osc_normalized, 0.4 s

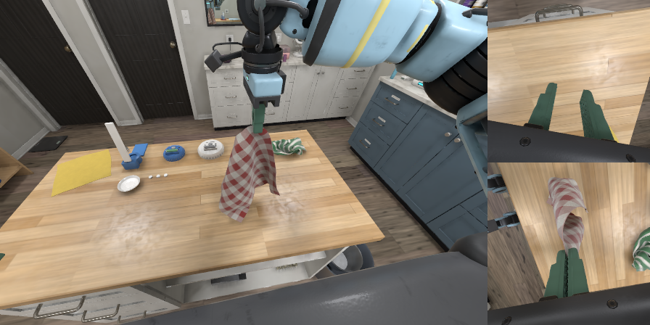R 476 -103 1175, 0 0 -100, 100 0 0, 2. L 364 515 990, 17 6 -98, 34 93 12, 31. Base. Head -10 45. Camera 150 -14 1394, 70 -12 -71, -17 -98 0

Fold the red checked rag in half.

[0.000, 0.000, 0.000, 0.000, 0.000, 0.000, 0.97, 0.000, 0.000, 0.000, 0.000, 0.000, 0.000, 0.43, 0.000, 0.000, 0.000, 0.000, 0.000]
